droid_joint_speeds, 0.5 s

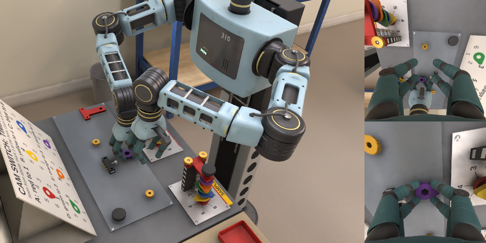R joints 76 20 -96 94 -104 80 89, 432 -19 23, 0 0 -100, -97 23 0, 19, tips 19 -18 130, 19 17 131, -19 18 130, -19 -18 130. L joints 90 41 -85 104 -89 95 59, 461 137 174, 0 -1 -100, 100 -7 0, 28, tips 18 22 131, 19 -22 131, -19 -22 132, -19 22 131. Torso joints 730. Camera 853 699 887, -50 -56 -65, -79 60 9

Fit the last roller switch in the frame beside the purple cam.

[0.20, 0.08, 0.14, 0.33, 0.19, 0.22, -0.25, 0.96, 0.000, 0.000, 0.000, 0.000, 0.000, 0.000, 0.000, 0.000, 0.000, 0.000, 0.000, 0.000, 0.00, 0.00, 0.00, 0.00, 0.00, 0.00, 0.00, 0.75, 0.000, 0.000, 0.000, 0.000, 0.000, 0.000, 0.000, 0.000, 0.000, 0.000, 0.000, 0.000, 0.000]
